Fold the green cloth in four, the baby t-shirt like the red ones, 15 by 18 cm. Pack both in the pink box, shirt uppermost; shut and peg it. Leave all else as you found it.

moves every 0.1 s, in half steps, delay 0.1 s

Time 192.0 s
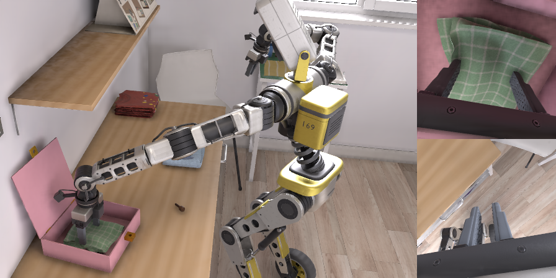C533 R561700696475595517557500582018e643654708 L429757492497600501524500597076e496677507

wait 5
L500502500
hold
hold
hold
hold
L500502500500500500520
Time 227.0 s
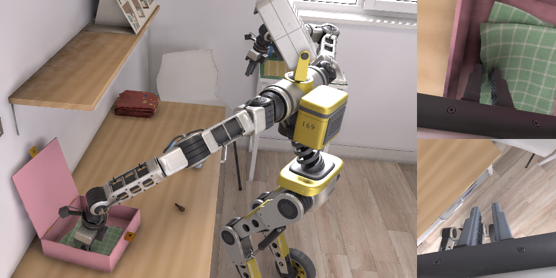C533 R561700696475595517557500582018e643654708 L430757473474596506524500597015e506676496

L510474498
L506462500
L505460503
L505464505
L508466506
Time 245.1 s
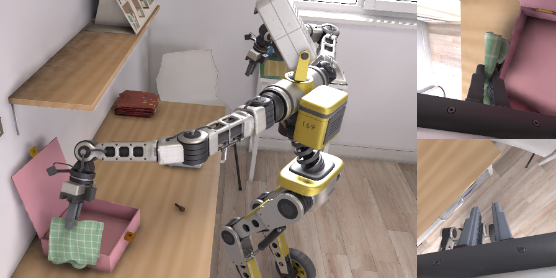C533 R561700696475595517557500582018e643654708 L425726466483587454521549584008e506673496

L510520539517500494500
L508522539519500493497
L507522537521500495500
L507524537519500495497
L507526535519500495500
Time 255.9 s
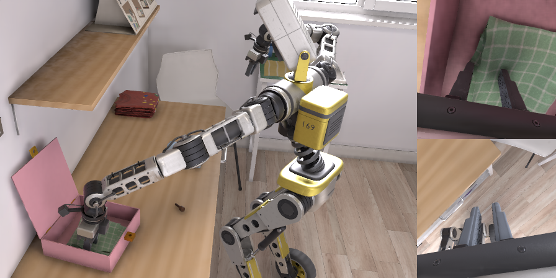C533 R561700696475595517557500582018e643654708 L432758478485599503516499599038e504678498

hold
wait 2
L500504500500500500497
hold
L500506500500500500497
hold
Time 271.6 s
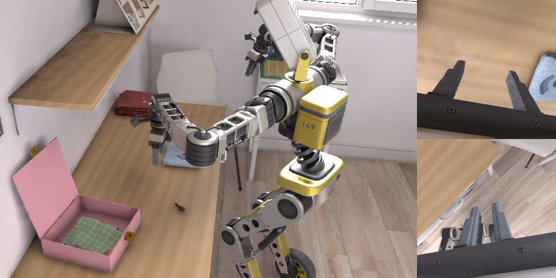C533 R561700696475595517557500582018e643654708 L476725557496600501514500599064e512670491

L540514591499494496500
L540518591499494496500
L539522589501496496500
L536526586501496496500
L533530580501494496500e459526574
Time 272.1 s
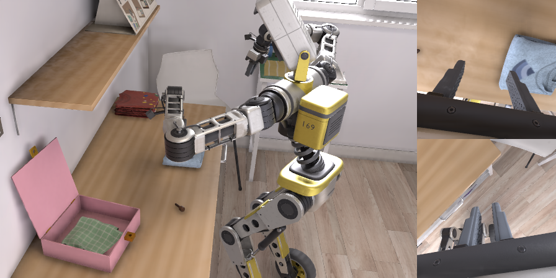C533 R561700696475595517557500582018e643654708 L487730581499600500509500600064e496678508

L530536571
L524540562
L518538545
L511530528
L505516513
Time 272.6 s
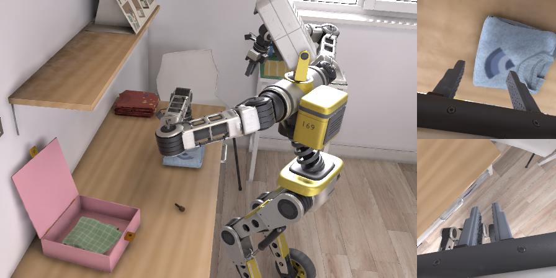C533 R561700696475595517557500582018e643654708 L493740597501600500506500600064e488686525

hold
hold
hold
L500506500
L500516500502500500500
L502528500
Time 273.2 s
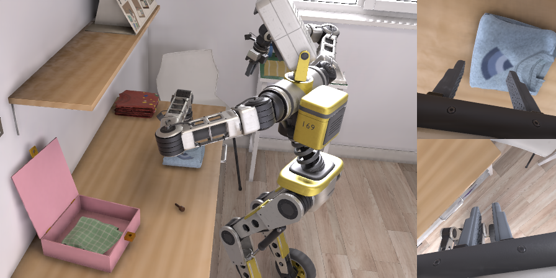C533 R561700696475595517557500582018e643654708 L494742598501600500507499600064e488687526

L501538498504500501500
L502542500
L502544500504500501500
L500542502
L500538500
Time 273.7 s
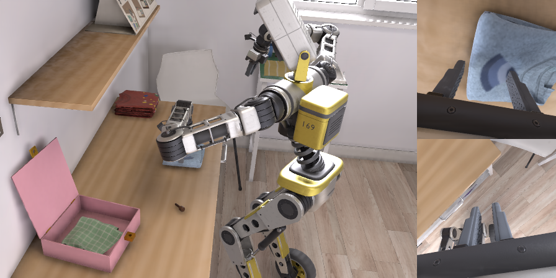C533 R561700696475595517557500582018e643654708 L494752598500600504507496600064e489691525

L500528500
L500518500
L500510500
hold
hold
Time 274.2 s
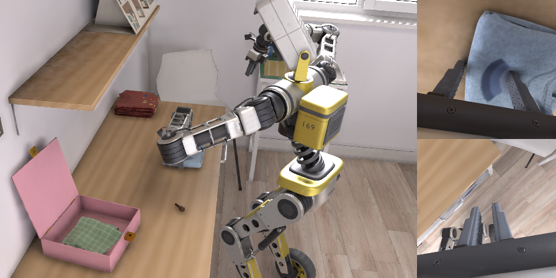C533 R561700696475595517557500582018e643654708 L494758598500600504507496600064e490693525

hold
hold
L500502500
hold
L500504500
L500504500
L500504500
hold
L500504500
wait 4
L500504500
hold
hold
L500504500500500500497
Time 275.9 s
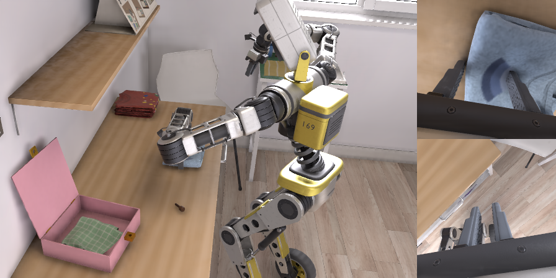C533 R561700696475595517557500582018e643654708 L494758598500600504506496600064e490693525

hold
L500504498498500500497
hold
L499506496498500499497
hold
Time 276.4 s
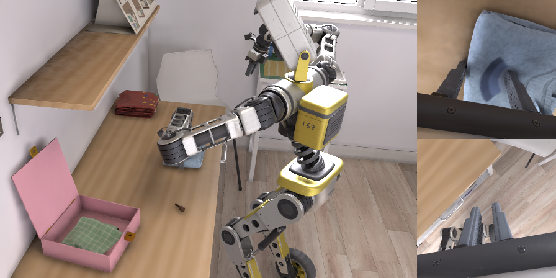C533 R561700696475595517557500582018e643654708 L494758599500600505507495600058e490693525

L501504496498500500497
hold
L501506496498500500497
hold
L500506498498500499497
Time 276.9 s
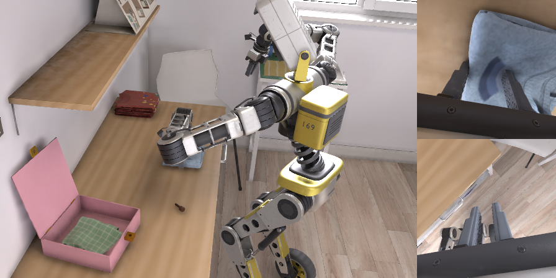C533 R561700696475595517557500582018e643654708 L494758599500600505507495600050e490693524

hold
L499506496498500500497
hold
L501508496496500501497
hold
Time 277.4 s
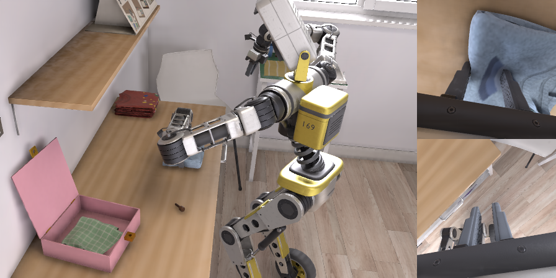C533 R561700696475595517557500582018e643654708 L494759599500600506507494600045e490693524

L499506496498500499497
hold
L501506496498500499497
L501506496
L501506496496500501497
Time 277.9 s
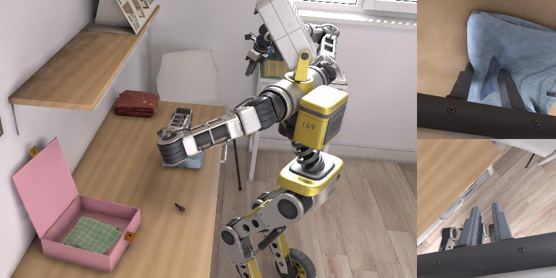C533 R561700696475595517557500582018e643654708 L494758599501600506507494600037e490693524

hold
L501508496498500500497
hold
L499506496498500499497
hold
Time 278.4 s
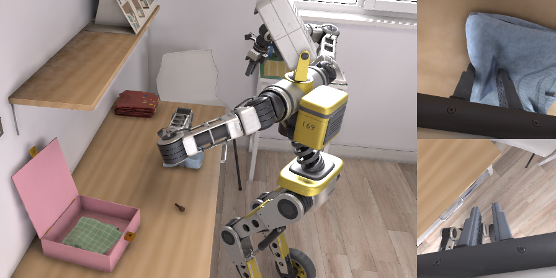C533 R561700696475595517557500582018e643654708 L494758599500600506507494600032e490693524

L501506496496500499497
hold
L499508496498500500497
L499506496
L501506496498500500497
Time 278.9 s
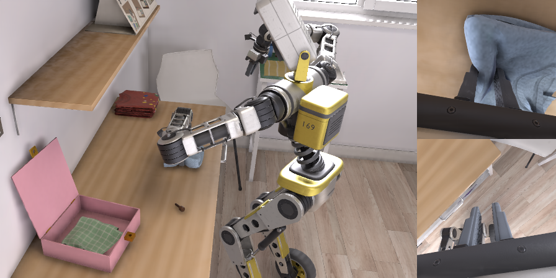C533 R561700696475595517557500582018e643654708 L494758599500600505507495600024e490694525

hold
L501506496498500499497
hold
L499506496498500500497
hold
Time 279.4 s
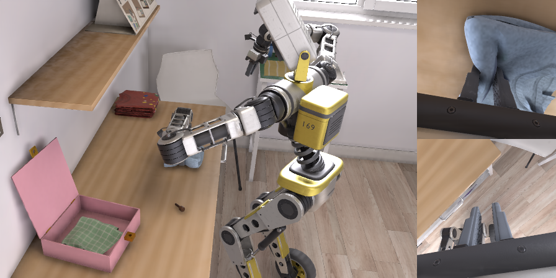C533 R561700696475595517557500582018e643654708 L494758599500600505507495600020e490693525

L499506496498500500497
hold
L500506498498500499497
hold
hold
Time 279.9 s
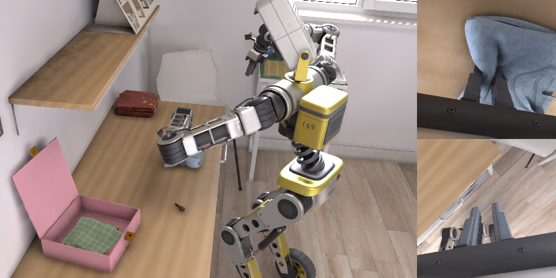C533 R561700696475595517557500582018e643654708 L494758599500600505507495600015e490693525

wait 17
L500508498498500500495
hold
L501508496498500500496
hold
L500508498
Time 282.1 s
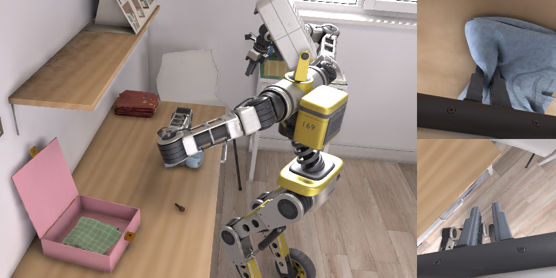C533 R561700696475595517557500582018e643654708 L494758599500600504507496600010e490693525

hold
L500508498500500500497
hold
L500508498498500499497
hold
hold
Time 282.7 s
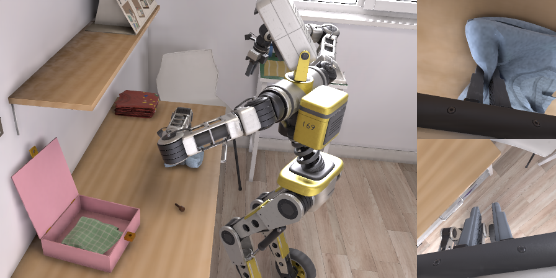C533 R561700696475595517557500582018e643654708 L494758599501600504507496600009e490693525

hold
L500496498
L500490494
L499478490498498500500
L499466486496498501497
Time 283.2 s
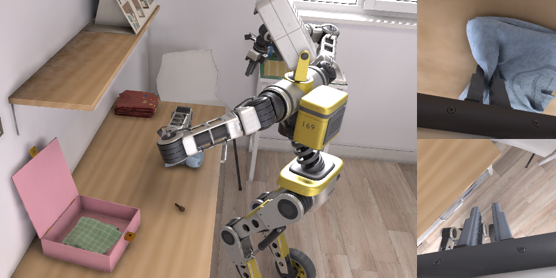C533 R561700696475595517557500582018e643654708 L494757598501600504507496600009e490693524

L498458484496500501500
L499458480496502501500
L496458476
L495462472498504500500
L495462470
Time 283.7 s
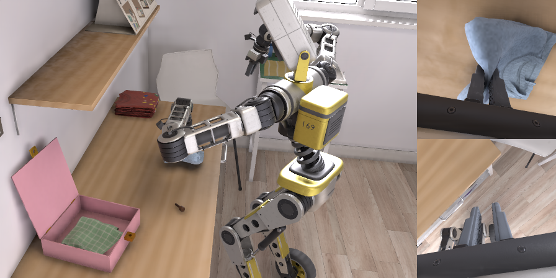C533 R561700696475595517557500582018e643654708 L493746592500600501507499600009e491688520

L493464471498502500500
L490466469496504501500
L488468470498504500500
L486468469500504500500
L483470467500504502500
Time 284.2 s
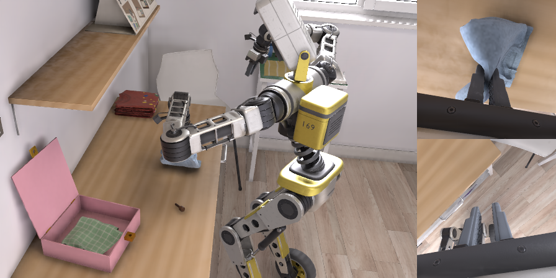C533 R561700696475595517557500582018e643654708 L491736584499600500510500599009e493683513

L480472470499504502500
L481476472498504500500
L484484479
L488490486500502500500
L494494493
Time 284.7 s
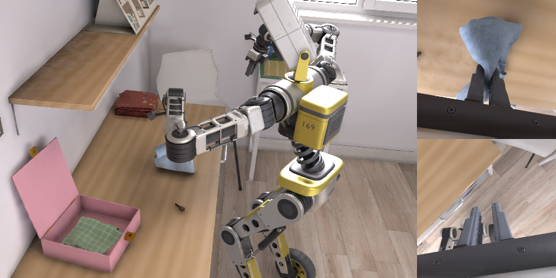C533 R561700696475595517557500582018e643654708 L486730577498600500513500599009e497678506

hold
hold
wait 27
L500500498
L492500494
L485498489500502502500
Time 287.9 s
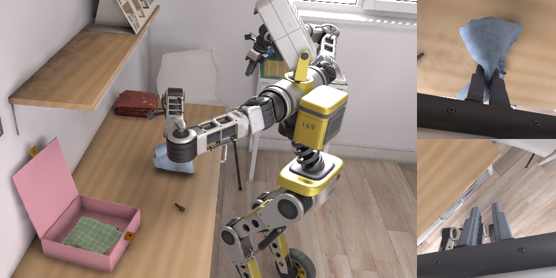C533 R561700696475595517557500582018e643654708 L486730577498600500514500599009e498678505

L475494484
L465492478498502500500
L460492473500504500500
L460492471500504502500
L461492469500504502500
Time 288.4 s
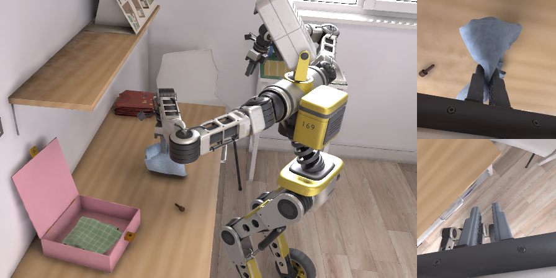C533 R561700696475595517557500582018e643654708 L477728571498600500516500599009e500676503

L463494468
L463494468498504500500
L463494468
L464494466500502502500
L464494466500504502500
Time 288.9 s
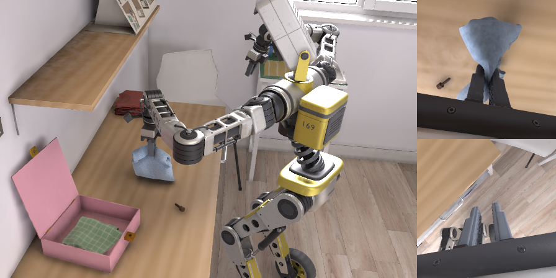C533 R561700696475595517557500582018e643654708 L467726562497600500519501598009e503675499

L464496466
L466498465500504500500
L468498465500504502500
L468496465
L468496465499504502500
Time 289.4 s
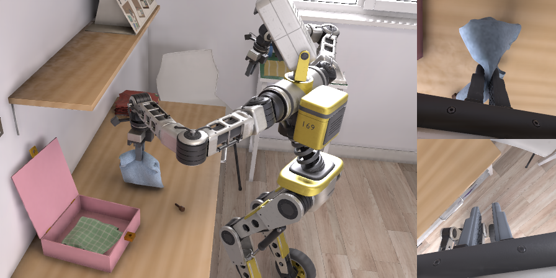C533 R561700696475595517557500582018e643654708 L458725553496600501522500597009e505673496

L470498464
L470500462
L470500462500502500500
L469500460
L471500460500500502500
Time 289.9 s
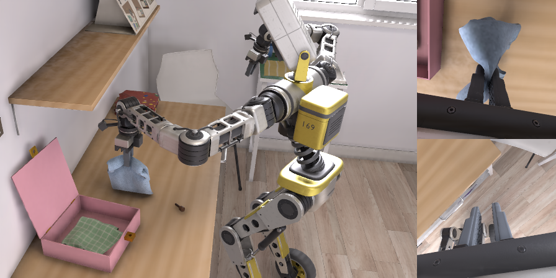C533 R561700696475595517557500582018e643654708 L450725543496600501524500597009e507672495

L473500459
L475500459
L477502456
L480502455
L482502455
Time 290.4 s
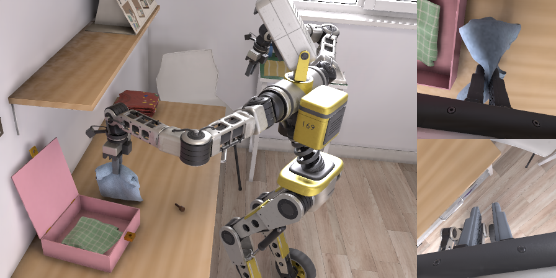C533 R561700696475595517557500582018e643654708 L443725532495600501524500597009e508672494

L484502454499500502500
L486504454
L488504452
L488506453500502502500
L488508453
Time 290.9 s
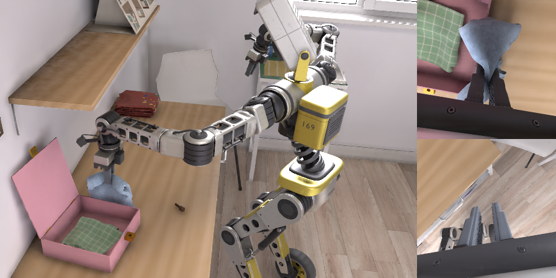C533 R561700696475595517557500582018e643654708 L439726519494600501524501597009e510671493

L488510453
L488514453
L491516455
L491518457
L489520457
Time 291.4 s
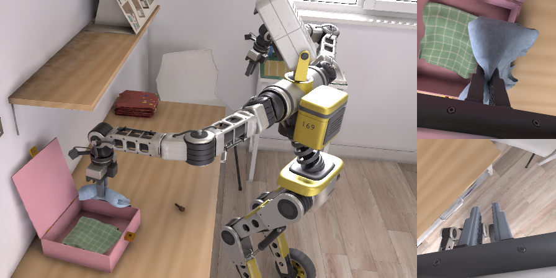C533 R561700696475595517557500582018e643654708 L436730507493600501525500597009e510670492

L489520457
L489522457
L490524459
L490524461
L492522467
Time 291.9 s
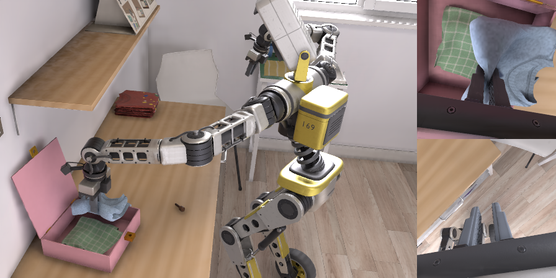C533 R561700696475595517557500582018e643654708 L433736496493600501525500597009e509672493

L494516475
L496512483
hold
hold
hold
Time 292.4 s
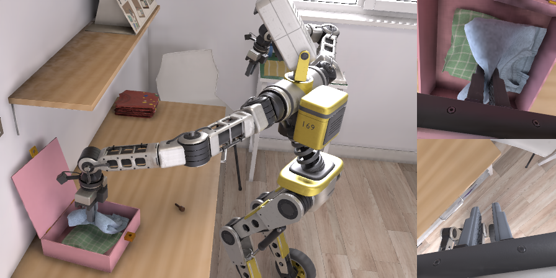C533 R561700696475595517557500582018e643654708 L432739491493600501525500597009e507673495

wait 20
L500500498
L499506494500500498500
L498510490
L496518484
L497524480500500498500
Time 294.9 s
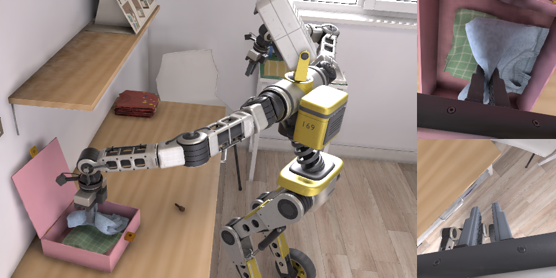C533 R561700696475595517557500582018e643654708 L432740489494600501524500597009e506674496

L496530476
L496532476
L497530478
L496528483500500500500
L497522486
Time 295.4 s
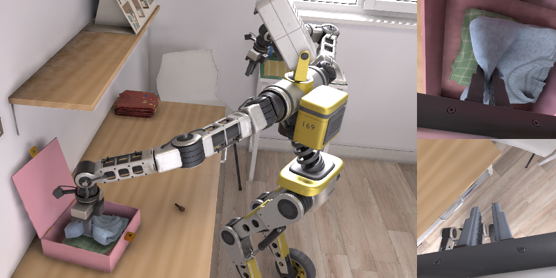C533 R561700696475595517557500582018e643654708 L431748484495600501524500597009e502679500

L498516492
hold
hold
L500500500
hold
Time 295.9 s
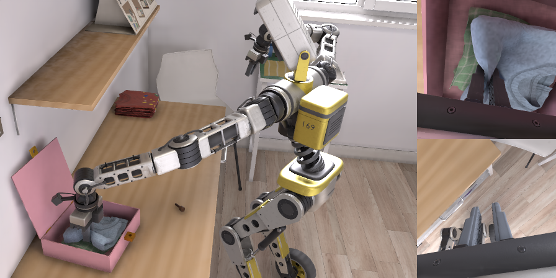C533 R561700696475595517557500582018e643654708 L430752482495600501524500597009e500681503

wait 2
L499500496500500500540
L499498494500500500540
L498496492500500500539
L499496488
L498498490
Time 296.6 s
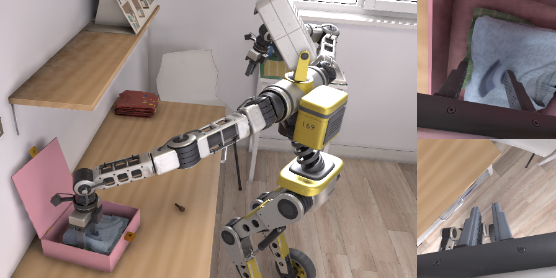C533 R561700696475595517557500582018e643654708 L430751480495600501524500597056e499682504

L499498494
hold
hold
hold
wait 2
L500490500500500500494
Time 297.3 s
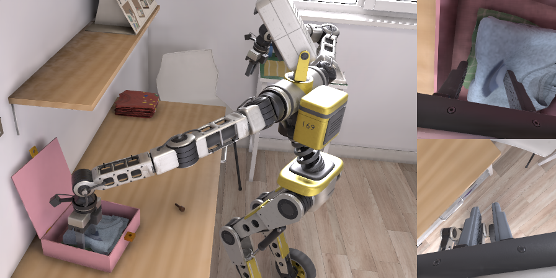C533 R561700696475595517557500582018e643654708 L430751479495600501524500597056e498682505

L500476500500500502500
L502460501501500504500
L507450504501500506500
L513446509502500508500
L516444515502500510500
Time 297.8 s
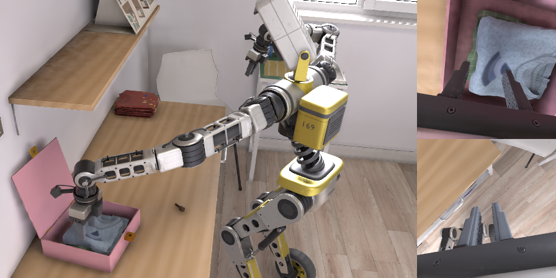C533 R561700696475595517557500582018e643654708 L431742480492600502524500597050e503677499

L521444519505500511500
L524446523505500513500
L524446523503500514500
L522446521503500514500
L515448519505500513500
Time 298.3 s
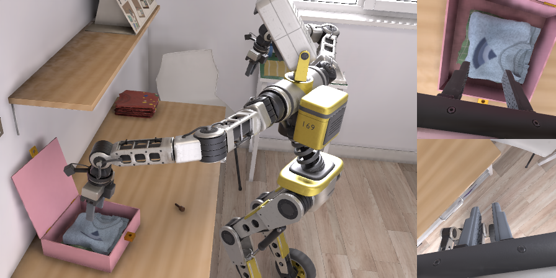C533 R561700696475595517557500582018e643654708 L437727485480598504524501597050e518664487

L511452518505500513500
L507462513504500509500
L504474507501502506500
L501488504
L500496502500500502500
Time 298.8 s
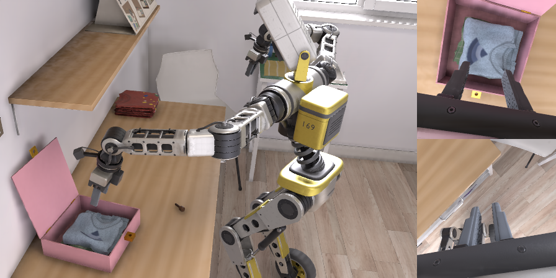C533 R561700696475595517557500582018e643654708 L439716488472596507524500597050e527658483

hold
hold
L500502498498506499506
L498504499496512499500
L498506499493520498500
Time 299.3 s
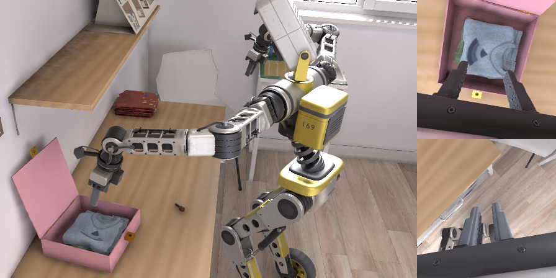C533 R561700696475595517557500582018e643654708 L439716488472596507527501596056e527658483

L497508497493526496500
L495510495491530496500
L493512496489532497500
L493510498489532499500
L495510497491532498500
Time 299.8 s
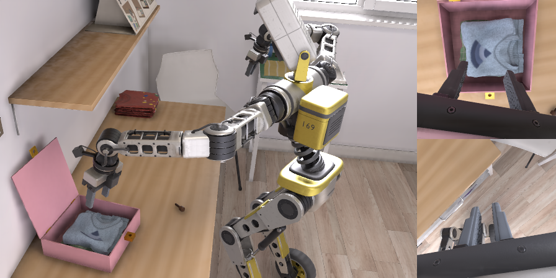C533 R561700696475595517557500582018e643654708 L438719488476597506551507586056e523660485

L495512495489532497500
L493512496489532497500
L491512496489532497500
L493512496489532497500
L493514496489532497500
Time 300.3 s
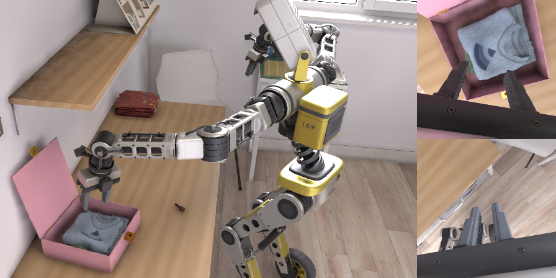C533 R561700696475595517557500582018e643654708 L436722486480598503574513566056e519663486

L491514498491532496500
L491514498493532496500
L491514498493532496500
L491514496492534494500
L491516496492534494500
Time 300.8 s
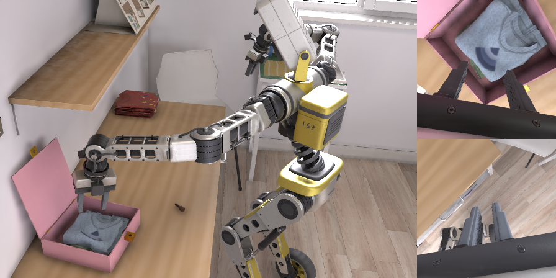C533 R561700696475595517557500582018e643654708 L434726486485599500591514539056e515666489

L491516496492532494500
L491516496492532494500
L489516499494532493500
L487516497494532493500
L487518497492532494500
